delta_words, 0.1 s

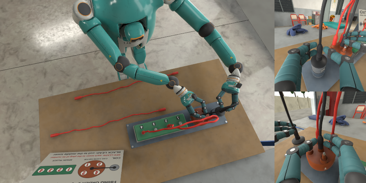R 360 811 170, 71 21 -68, -69 -2 -73, 15, tips 0 -16 144, 12 17 147, -12 16 146. L 485 809 202, -33 19 -92, -94 -1 34, 15, tips 0 16 144, 12 -16 147, -12 -16 146. Base. Camera 951, 1 94 34, 100 -1 0

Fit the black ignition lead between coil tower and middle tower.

R down 4 tipaway 0 open 2t500499500i500502500m500502500 L down 4 tipaway 0 open 1t500500499i500499500m500500500 B500500500
